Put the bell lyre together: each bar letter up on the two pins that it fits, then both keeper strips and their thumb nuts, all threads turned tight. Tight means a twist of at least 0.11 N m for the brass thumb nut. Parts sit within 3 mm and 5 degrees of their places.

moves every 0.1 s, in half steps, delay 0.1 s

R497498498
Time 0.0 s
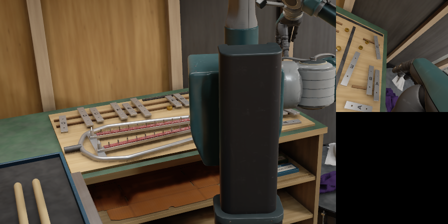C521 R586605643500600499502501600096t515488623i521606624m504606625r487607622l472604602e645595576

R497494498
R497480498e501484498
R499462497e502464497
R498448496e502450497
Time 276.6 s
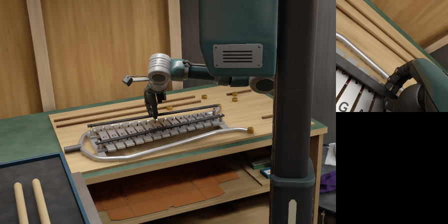C521 R480656644506600505473497596011t515534625i524560625m506560625r490543556l478542551e567614613

R498504496
R497504498
R499508497
R501500498
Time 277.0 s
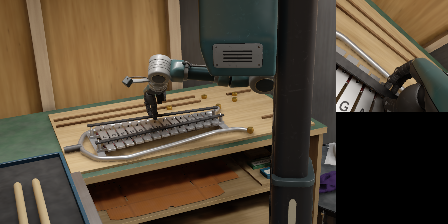C521 R479656644506600505473496596011t515534625i524560625m506560624r490543556l478542551e567615613

R501498498t501515495m500494498
hold
hold
hold
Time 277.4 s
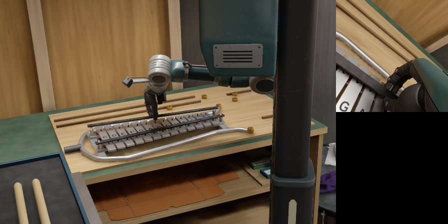C521 R480656644506600505473497596011t515534625i524560625m507560625r490543556l478542551e567615613

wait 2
R501498498
R501494498
R501492498501498498500
R501492498501494498500
R501496498500494500500
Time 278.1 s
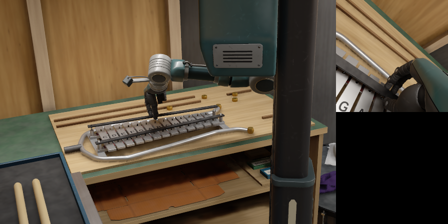C521 R480656644506600505473497596011t515534624i524560625m507560625r490543556l478542551e567614613

hold
R501504498
R501508498
R501508498
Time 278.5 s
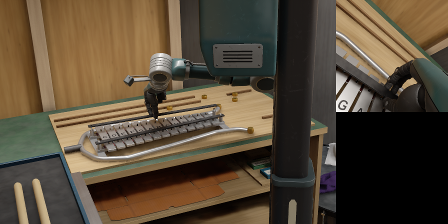C521 R480655644506600505470497595011t515534624i524560625m507560625r490543556l478542551e568614614

R499504497
R499506497
R499510497
R501498498
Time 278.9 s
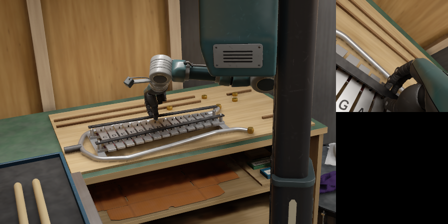C521 R480657644506600506470496595011t515534624i524560625m507560625r490543556l478542551e568614613

hold
hold
R499500497
hold
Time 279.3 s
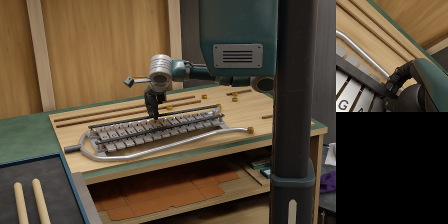C521 R480656644506600505470497595011t514534624i524560625m507560625r490543556l478542551e568614613

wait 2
R501496498
R499492497
R499492497500504500500
R499494497500506500500
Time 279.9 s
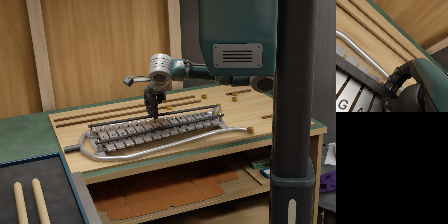C521 R480656644506600505470497595011t514534624i524560625m507560625r490543556l478542551e568614613

R499498497
R499500497
R501506498
R501508498
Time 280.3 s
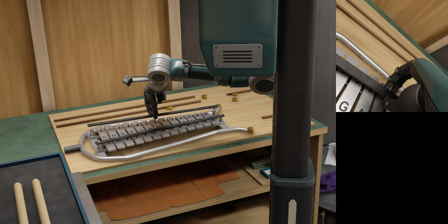C521 R480655643506600505473497596011t514534624i524560625m507560625r490543556l478542551e567615613

R501508498
R499504497
R499506497
R499508497
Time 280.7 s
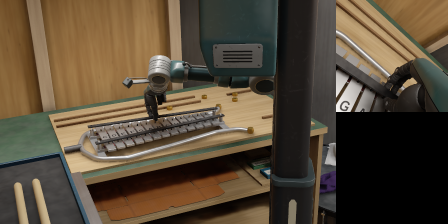C521 R480657644506600505473497596011t514534624i524560625m507560625r490543556l478542551e567615612

R501510498
R501508498
R501508498
R499508497
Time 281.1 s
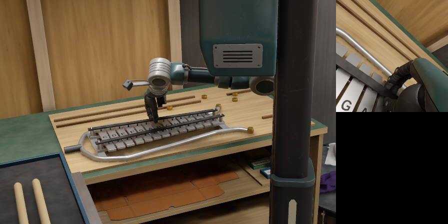C521 R480659644506600505473497596011t514534624i524560625m507560625r490543556l478542551e567615612

Rt502515495i499494499m499493497
hold
R501500498
hold
R501500498
hold
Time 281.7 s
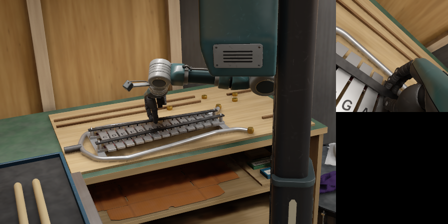C521 R480660643506600505473497596011t515534624i524560625m506560625r490543556l478542551e567615612

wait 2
Rt501509498i499496499m500496499
Rt500501500i500499500m500499500
Rt500499500i500501500m500501500
Rt500499500i500502500m500502500
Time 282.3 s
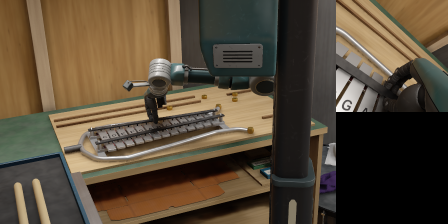C521 R480659644506600505473497596014t514533625i524561626m506561625r490543556l478542551e567615612

Rt500498500i500502500m500502500
Rt500498500i500503500m500503500
Rt500497500i500503500
Rt500497500r500499502l501498502
Rr500498506l500498505
Rt501499500r500499505l500499504
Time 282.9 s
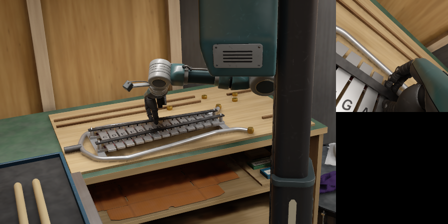C521 R480660643506600505473497596021t514529625i524565626m506565625r490542557l479540552e567615612

Rr500499503l500499503
Rr500498503l500500502
R501492498r500498503
R501476498r500499503l501500502
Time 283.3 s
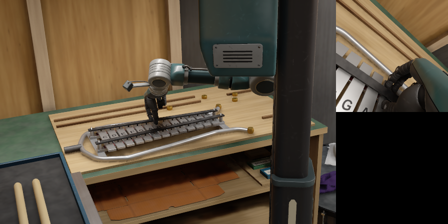C521 R480659643506600505473497596022t515528625i524565626m506565625r490539563l478539557e567615612

R501462498
R499458497l500500502
R499466497r500501501l500500502
Rr500501501
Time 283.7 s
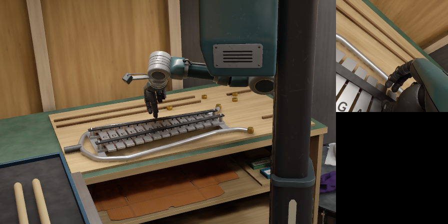C521 R480652643506600505472497596022t515528625i524565626m506565625r490539565l478539559e566615613

R501494498r500501501
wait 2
Rt500499500i500501500
Rt500492501i499511502m499494496
Rt499478502i497525502m499482479
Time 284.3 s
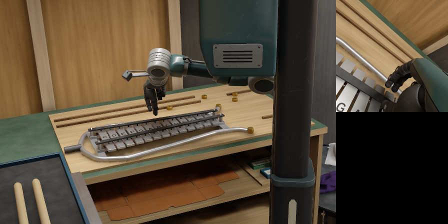C521 R480651644506600505473497596023t515528625i524566626m506565625r490540566l479539560e566615613

Rt500467499i496532499m499481464
Rt501469497i494527496m499489461
Rt501480496i495517496m500495475
Ri495507498m501499487
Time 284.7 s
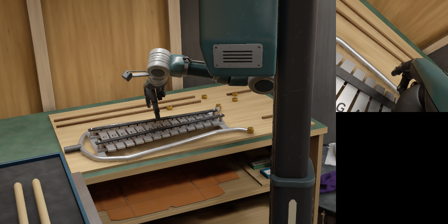C521 R480651644506600505473497596068t515491624i518604624m505544581r490540566l479539560e566615613

Rm501499494
Rm501500496
hold
hold
R509490505t499506502i500499501
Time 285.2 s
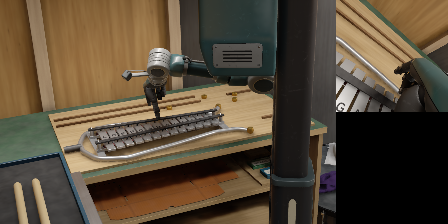C521 R480651644506600505473497596072t515488623i515605624m506543574r490540566l479539560e566615613

R520484517500502500500t500514502i500493502
R538486537500504500500t500517501i500489501
R555492555502508501500i500485501e547472508
R572496570502520501500t500510500i500488500e547474500
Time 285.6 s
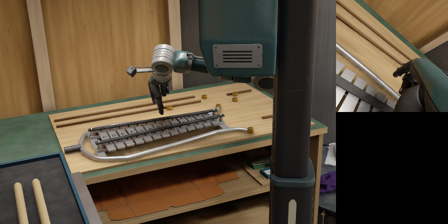C521 R486649651506600505475497597048t515505624i515593625m506543574r490540566l479539560e572611614

R580498580499534502500t500511500i500489500e537484492
R584498582499544502500t500515500i500489500e521494485
R581498582501550503500t500512500i500489500e510500487
R581500582502552501500t500509500i500488500e500504493
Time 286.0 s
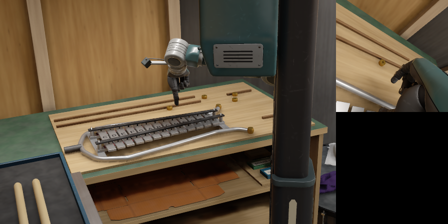C521 R501649665506600503498497600029t515518624i515580626m506543574r490540566l479539560e577609613

R583500583502554501500t500498500i500498500e491506499
R583500583502554501500t500504499i500493499m500500499r500500499l500500499e487506506
R581498582502554501500t500502500i500495500m500501500r499500500l501500500e483504513
R581498582502552501500t500504500e479502520
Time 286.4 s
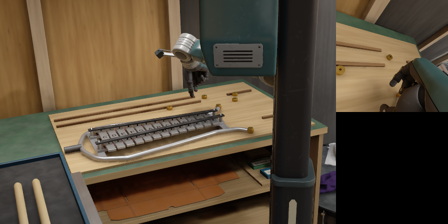C521 R517649682505600501535497594020t515522624i515571625m506543574r490540565l478539559e577610612

R581498582502552501500t499500500i500499500m500500501r500500501e473498526
R584498582502552501500t500507499i501493499m500500499r500500499l500500499e471496532
R581498582503554502500t500501500i500499500m500499500r501500500l500500499e466490540
R581498582503554502500t500503499i500496499
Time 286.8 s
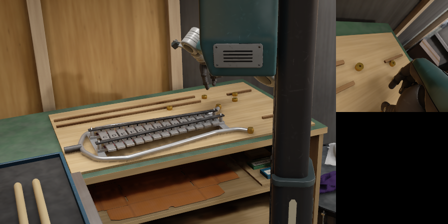C521 R536649701503600500570498572012t515528624i516565625m506543573r490540565l479539559e570610618

R581498582503552499500t500498500i499502500m500500501r500500501l500500501
R581502582503550499500
R579510578503544499500
R561532561503532499500t500499501
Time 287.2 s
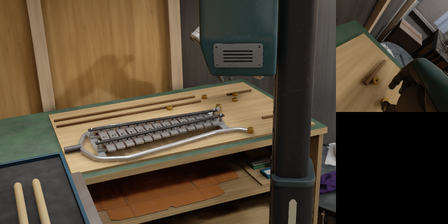C521 R550650716502600500588498547014t515526624i515567625m506543574r490540566l479539560e564606626

R542554539503520499500
R519558519503510499500
R506544506
R498524499
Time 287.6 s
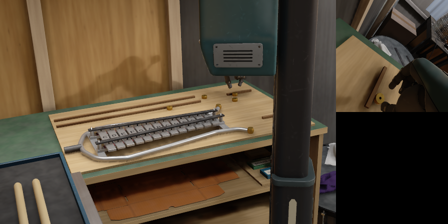C521 R558661724502600500594498535015t515525625i515567625m506543574r490540566l479539560e556602634

hold
hold
hold
R500476496
R500450496
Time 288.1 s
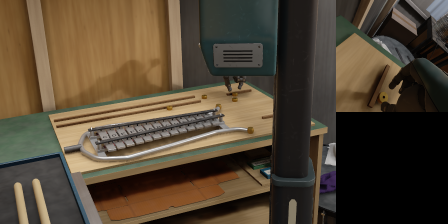C521 R558662723502600501594498535015t515525625i515567625m506543574r490540566l479539560e556603633

R499420497e522482511
R499406497e522476514
R501410498
R501432498
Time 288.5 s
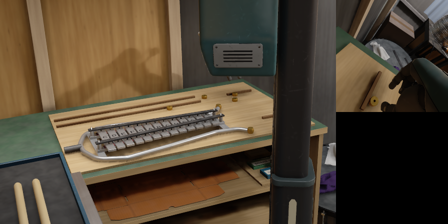C521 R558646723502600501594497535015t515525625i515567625m506543574r490540566l479539560e561600634

R499462497
hold
hold
hold
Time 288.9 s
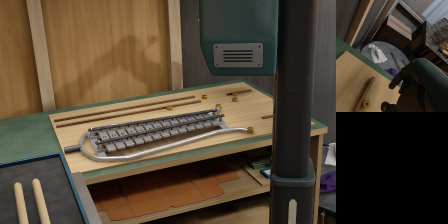C521 R558640723502600501594497535015t515525625i515567625m506543574r490540566l479539560e562599635

R499498497
R499500497
R499512497
R499528497
R498550499
R498566499
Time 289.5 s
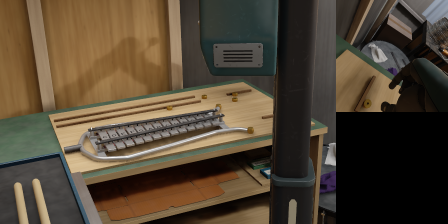C521 R558642723502600501594498535015t515525625i515567625m506543574r490540566l479539560e561599635

R498574499
R499572497
R499558497
R499542497
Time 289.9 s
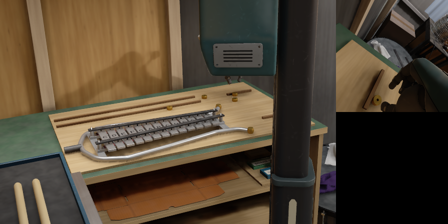C521 R558656724502600500594498535015t515525625i515567625m506543574r490540566l479539560e558602634

R499520497
hold
hold
hold
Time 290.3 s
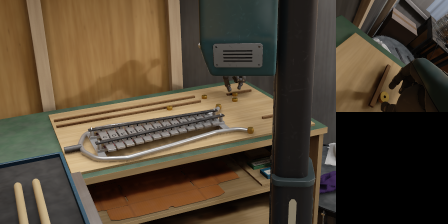C521 R557662724502600501594497535015t515525625i515567625m506543574r490540566l479539560e556602634

hold
R499476497
R499450497
R501420498e522482511
R502408497e522476514
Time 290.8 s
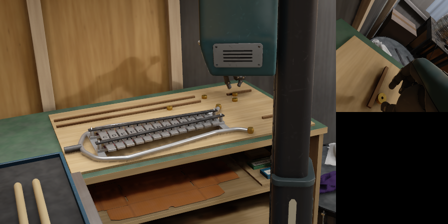C521 R557658724502600501594497535015t515525625i515567625m506543574r490540566l479539560e557602633

R499412497e517476515
R499432497
R499462497
hold
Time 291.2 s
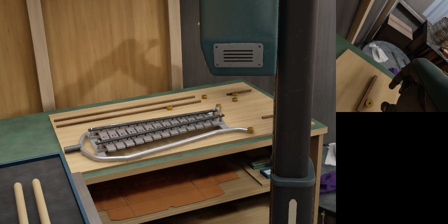C521 R558640724502600501594497535015t515525625i515567625m506543574r490540566l479539560e562598635

R499498497
R499498497
hold
hold
R499512497
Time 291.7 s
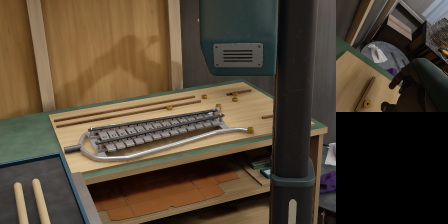C521 R558640724502600501594497535015t515525625i515567625m506543574r490540566l479539560e562598635

R499528497
R499552497
R499566497
R499574497
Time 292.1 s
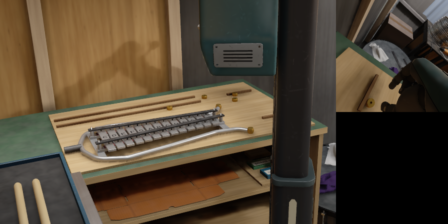C521 R557647724502600500594498535015t515525625i515567625m506543574r490540566l479539560e561599635

R499570497
R499558497
R500542496
R499520497
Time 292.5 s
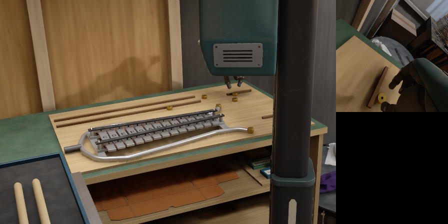C521 R557661724502600500594498535015t515525625i515567625m506543574r490540566l479539560e557602634

hold
hold
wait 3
R500498496
hold
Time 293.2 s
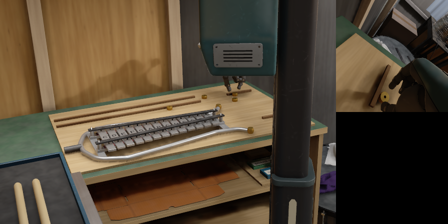C521 R557662724502600501594497535015t515525625i515567625m506543574r490540566l479539560e556602634

hold
hold
R500474496
R500448496
R502420497
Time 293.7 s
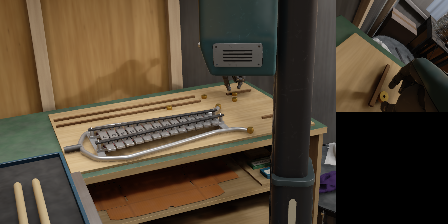C521 R557661724502600501594497535015t515525625i515567625m506543574r490540566l479539560e556602634

R501408498e520478513
R499412497e518476516
R499432497
R499462497
